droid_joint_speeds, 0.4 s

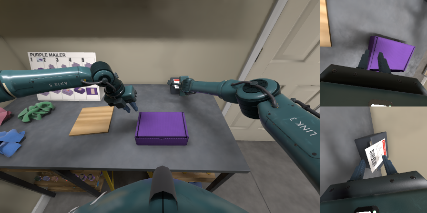R joints 85 6 -124 40 -131 27 -11, 776 -124 87, 83 1 -56, 56 3 83, 50. L joints 94 45 -99 105 -94 64 64, 498 134 147, 23 -25 -94, 1 -97 26, 26. Torso joints 410. Base. Head 1 43. Camera 112 1 523, 73 1 -68, 2 -100 0

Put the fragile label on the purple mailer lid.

[-0.02, -0.03, 0.00, -0.08, 0.07, -0.03, -0.08, 0.91, 0.00, 0.00, 0.00, 0.00, 0.00, 0.00, 0.00, 0.76, 0.000, 0.000, 0.000, 0.000, 0.00, 0.00]
